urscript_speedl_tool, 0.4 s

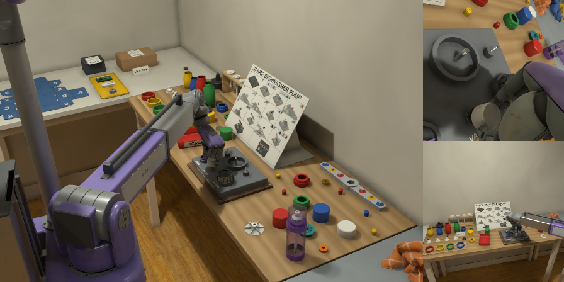R -43 928 1470, -21 98 -5, 79 14 -60, 8, tips 15 28 122, 15 69 123, 7 32 70, -8 28 64, -17 31 57. Base. Camera 1856, -2 50 87, 100 5 0

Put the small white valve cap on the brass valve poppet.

speedl(in_tool([0.001, 0.004, 0.000, 0.00, 0.00, 0.00]), a=5)
rq_move(255)
set_thumb([0.000, 0.000, 0.000])
set_index([0.000, 0.000, 0.000])
set_middle([0.000, 0.000, 0.000])
set_ring([0.000, 0.000, 0.000])
set_little([0.000, 0.000, 0.000])
set_base([0.000, 0.000, 0.000])
